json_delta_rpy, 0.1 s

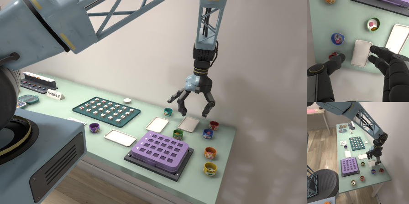R 730 -310 100, -1 0 -100, 1 100 0, 66, tips 0 -48 176, 30 41 177, 0 41 178, -30 123 158. Camera -148 -350 552, 87 23 -44, 29 -96 6

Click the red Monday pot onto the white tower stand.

{"arm": {"position": {"x": 10.3, "y": -23.4, "z": -7.5}, "rotation": {"roll": -0.1, "pitch": 0.1, "yaw": -2.0}, "thumb": {"thumb_x": 0.0, "thumb_y": 2.2, "thumb_z": -0.2}}}
